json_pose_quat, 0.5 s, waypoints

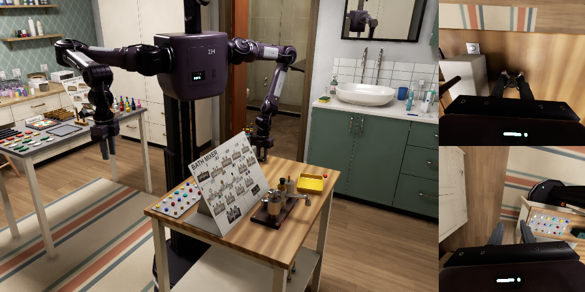R 204 -469 311, 0 0 -100, -64 77 0, 36. L 112 374 22, 0 0 -100, 93 36 0, 29. Base. Camera 1337 -781 814, -75 53 -40, 58 81 -1
{"right": {"position": [0.204, -0.469, 0.311], "rotation": [0.000, -0.339, 0.941, -0.001], "gripper": 0.036}, "left": {"position": [0.112, 0.374, 0.022], "rotation": [0.000, 0.568, 0.823, 0.002], "gripper": 0.029}, "base": [0.000, 0.000, 0.000]}

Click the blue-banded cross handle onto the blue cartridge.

{"right": {"position": [0.205, -0.469, 0.310]}, "left": {"position": [0.233, 0.312, 0.091], "rotation": [0.002, 0.660, 0.751, 0.000], "gripper": 0.021}}
